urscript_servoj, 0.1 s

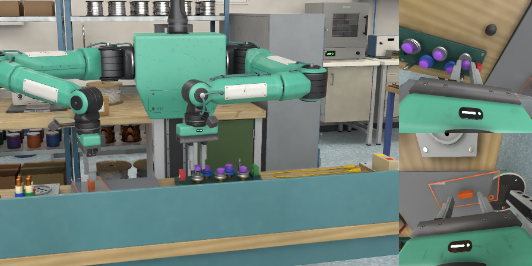R joints 94 60 -103 113 -92 80 -51, 526 -309 54, -1 0 -100, -97 -23 1, 58. L joints 85 18 -90 98 85 -89 88, 547 -7 70, 1 0 -100, 15 -99 0, 21. Torso joints 640. Base. Camera 1965 -222 500, -96 15 -23, 15 99 0
servoj([1.6332, 1.0464, -1.7998, 1.9698, -1.6092, 1.3987, -0.8827]) # right
rq_move(120) # right
servoj([1.4874, 0.3117, -1.5716, 1.7019, 1.4779, -1.5562, 1.5432]) # left
rq_move(206) # left
set_torso([0.640])
set_base([0.000, 0.000, 0.0000])

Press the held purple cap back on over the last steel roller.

servoj([1.6325, 1.0448, -1.7997, 1.9724, -1.6102, 1.3983, -0.8789]) # right
servoj([1.4873, 0.3144, -1.5713, 1.7029, 1.4779, -1.5563, 1.5415]) # left
rq_move(255) # left
set_base([0.000, 0.000, 0.0004])
